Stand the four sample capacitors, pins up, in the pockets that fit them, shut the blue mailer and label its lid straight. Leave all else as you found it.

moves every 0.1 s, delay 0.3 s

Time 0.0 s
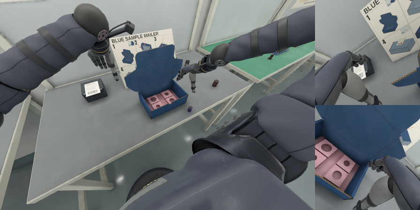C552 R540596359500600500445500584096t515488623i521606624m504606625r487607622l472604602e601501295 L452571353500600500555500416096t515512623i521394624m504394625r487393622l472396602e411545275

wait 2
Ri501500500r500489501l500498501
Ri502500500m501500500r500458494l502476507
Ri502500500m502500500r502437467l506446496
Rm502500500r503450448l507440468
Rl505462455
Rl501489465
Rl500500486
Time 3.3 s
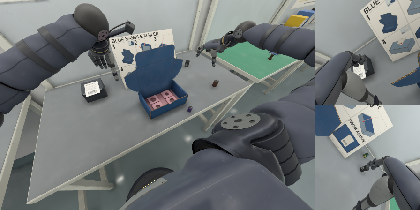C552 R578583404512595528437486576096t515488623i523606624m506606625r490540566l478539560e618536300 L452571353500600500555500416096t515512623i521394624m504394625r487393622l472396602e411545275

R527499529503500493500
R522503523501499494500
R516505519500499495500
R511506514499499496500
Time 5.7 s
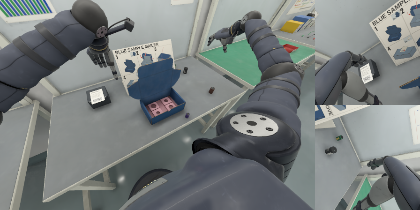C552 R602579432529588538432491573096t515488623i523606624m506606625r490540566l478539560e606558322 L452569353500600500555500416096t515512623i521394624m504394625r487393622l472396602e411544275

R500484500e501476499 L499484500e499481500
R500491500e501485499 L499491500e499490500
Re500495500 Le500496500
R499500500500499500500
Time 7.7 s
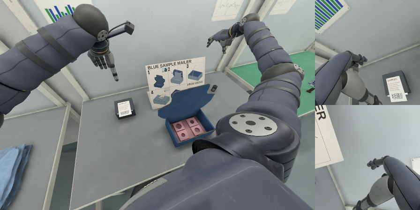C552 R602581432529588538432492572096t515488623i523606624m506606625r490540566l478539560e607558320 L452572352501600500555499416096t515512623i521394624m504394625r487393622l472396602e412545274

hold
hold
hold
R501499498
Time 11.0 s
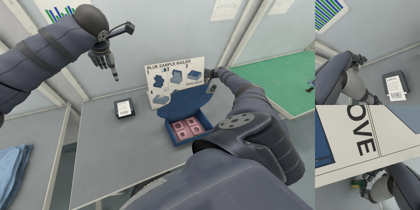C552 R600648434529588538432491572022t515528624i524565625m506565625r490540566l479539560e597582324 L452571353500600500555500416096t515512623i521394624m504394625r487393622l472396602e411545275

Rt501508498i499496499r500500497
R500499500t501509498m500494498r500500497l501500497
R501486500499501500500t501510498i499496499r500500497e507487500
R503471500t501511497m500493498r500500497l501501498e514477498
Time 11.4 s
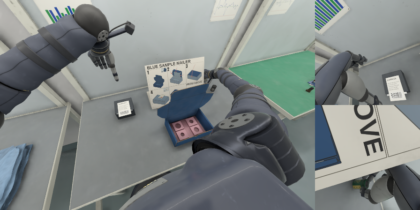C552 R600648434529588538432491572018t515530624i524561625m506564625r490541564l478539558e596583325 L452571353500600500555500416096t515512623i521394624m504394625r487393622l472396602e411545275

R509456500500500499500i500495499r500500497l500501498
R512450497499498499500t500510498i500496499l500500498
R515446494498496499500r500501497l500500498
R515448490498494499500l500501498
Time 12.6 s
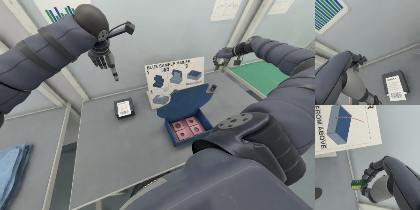C552 R611600417526589539419498558014t515533623i524560625m506563626r490542556l478542551e614547311 L452571353500600500555500416096t515512623i521394624m504394625r487393622l472396602e411545275

R493489446498489500500e514487455
R489493446498489500500e513495455
R486498447498488500500e509495457
R483502448498488501500
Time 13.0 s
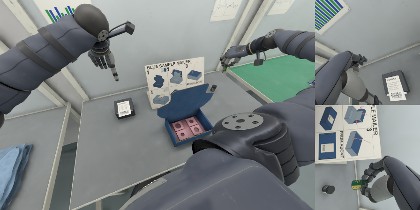C552 R610591396520589540410501544013t515533624i524559624m505563626r490543556l478542551e620533294 L452571353500600500555500416096t515512623i521394624m504394625r487393622l472396602e411545275

R480506449499489501500e506502460
R478508450499489501500e506509459
R476511452499488501500e503508464
R474514454499488501500e501506468
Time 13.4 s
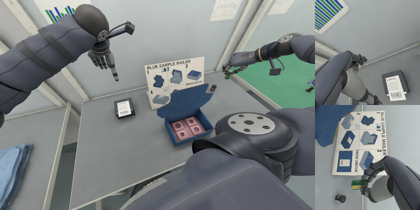C552 R603590374513590541404501528013t515533624i524559624m505563626r490543556l478542551e624530276 L452571353500600500555500416096t515512623i521394624m504394625r487393622l472396602e411545275

R471517457500488502500e500506472
R469520459500488502500
R467523463500487502500
R466525466500487503500
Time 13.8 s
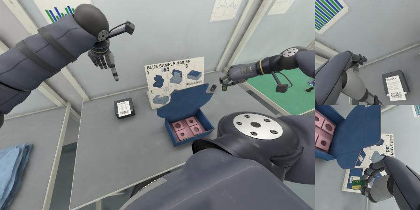C552 R593595354506590543401500512013t515533624i524559624m505563626r490543556l478542551e625533260 L452571353500600500555500416096t515512623i521394624m504394625r487393622l472396602e411545275

R464528472500486503500
R463531478500486503500e504511509
R463535485501485503500e505514521
R466538492501485503500e506519530
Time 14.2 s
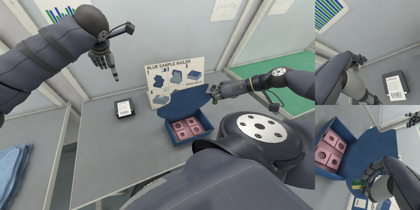C552 R578605339495590544400497494013t515533624i524559624m505563626r490543556l478542551e625537251 L452571353500600500555500416096t515512623i521394624m504394625r487393622l472396602e411545276

R472541499500486503500e506522536
R480541502500488503500e503522537
R488535503500491502500
R495526502501494501500
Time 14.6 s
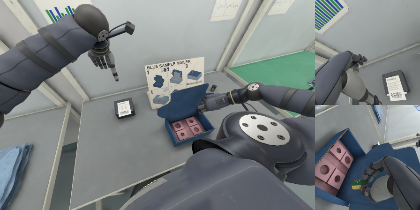C552 R562621334481589542404493472013t515533624i524559624m505563626r490543556l478542551e627543259 L452571353500600500555500416096t515512623i521394624m504394625r487393622l472396602e411545275

R498514500501497500500
R500505499t501511497i499495499m501490496
Rt500508497i499497499m501492496
R500499500
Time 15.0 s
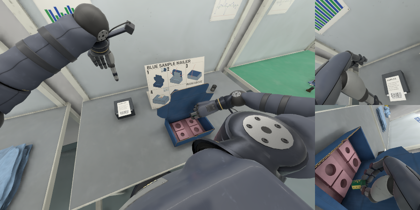C552 R558634335474588540408491461013t515533624i524559624m505563626r490543556l478542551e628551271 L452571352500600500555500416096t515512623i521394624m504394625r487393622l472396602e411545275

R500501500499500500500i499497499
R500511499496500499500t502510498
R499521498494500498500
R499521499
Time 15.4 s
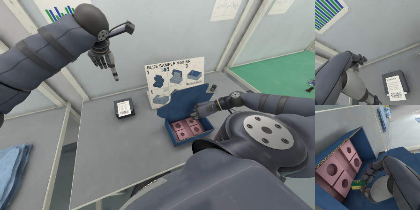C552 R558635335474588540409491460014t515532623i524559624m507563626r490543556l478542551e628552272 L452571353500600500555500416096t515512623i521394624m504394625r487393622l472396602e411545275

R500516500498500499500
R500512499t501510497
R500510499t501510497i499497500m499491497
hold
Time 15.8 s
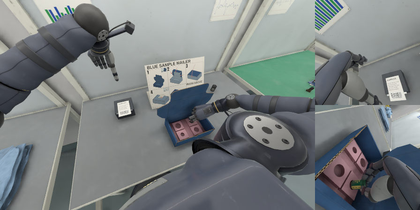C552 R558642334476591535408490461014t515532624i524559625m507563626r490543556l478542551e627553278 L452571352500600500555500416096t515512623i521394624m504394625r487393622l472396602e411545275

hold
Rt502511497
Rt502510497
R501500501t501509497m500492497
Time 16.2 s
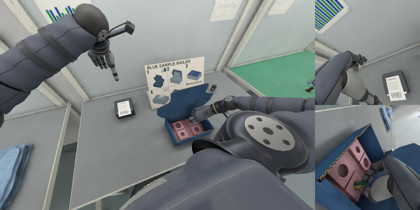C552 R558645334476591535408491461013t515533624i523558625m506563626r490543556l478542551e627554280 L452571353500600500555500416096t515512623i521394624m504394625r487393622l472396602e411545276

R501488501t501507498i500498499
R500475500m500493497
R500472498503500501500t500503499i500500499m500494498r500500501
R501478497506500502500r500500502l501499501
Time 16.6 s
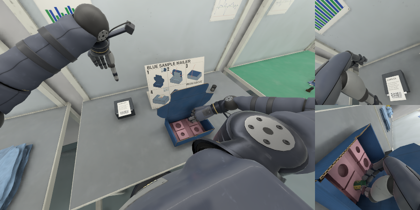C552 R558644334476591534408491461013t515533624i523559625m506563626r490543556l478542551e627554280 L452571353500600500555500416096t515512623i521394624m504394625r487393622l472396602e411545276

R501487498505500502500t500505499m500493497
Rt501508498i500498500m500493497
Rt501510497i499497500m500492496r500500499
Rt501510497l500501499
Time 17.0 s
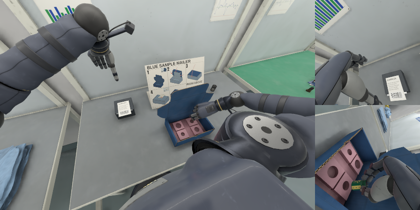C552 R558634334475588539409491461014t515532624i523559624m506562626r490543557l478541552e628551273 L452571353500600500555500416096t515512623i521394624m504394625r487393622l472396602e411545276

R500502500t501509498i500498500
R500509500498500499500t500507498i500499500m499493497
R500518501496500498500
R500520502496500498500t500505499i500500499
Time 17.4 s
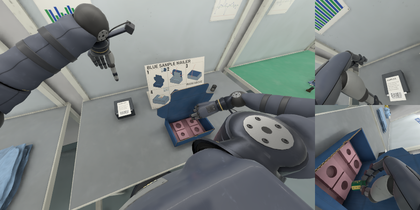C552 R558634334474588540409491460013t516533624i523558625m507563626r490543557l478542551e628551271 L452571352500600500555500416096t515512623i521394624m504394625r487393622l472396602e411545275

R500517501t500504499m500495498r500500501l500499501
R499512500499500500500t500503499r500499502l501499502
R500508499t500505499i500500501m500494498
R500507499t500507498i500499500m500493497r500500501
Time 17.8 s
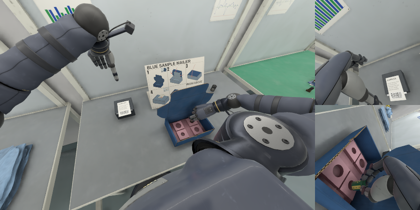C552 R558641334476590536408491461013t516532624i524558625m506562626r490543557l478542551e627553276 L452571352500600500555500416096t515512623i521394624m504394625r487393622l472396602e411545275

R500507500t500504499m500495498
R500505500t499504499
Rt500505499
Rt500507498i499498500m500493497r500500499
